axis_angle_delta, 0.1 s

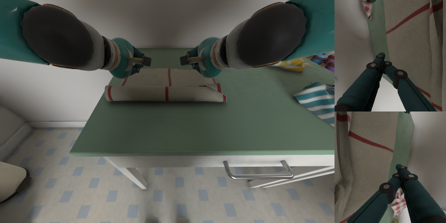R 550 -78 858, 79 26 -56, 53 18 83, 0, tips 0 23 142, 12 21 157, -12 20 157. L 549 84 858, 79 -26 -56, -53 18 -83, 0, tips 0 -21 142, 12 -20 157, -12 -21 158. Base. Head 0 49. Camera 186 0 1041, 66 0 -75, 0 -100 0

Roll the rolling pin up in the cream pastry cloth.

right position: -3.0 -0.1 0.3; rotation: 0.27 -0.96 -0.01 2.0; thumb: 0.0 0.8 -0.5; index: 0.0 -0.8 -0.1; middle: 0.0 -0.6 -0.1
left position: -3.1 0.1 0.2; rotation: -0.38 -0.92 0.02 2.2; thumb: 0.0 -1.1 -0.9; index: 0.0 0.7 -0.1; middle: 0.0 0.7 -0.2
base: 0.0 0.0 0.0
head: -0.1 -0.1
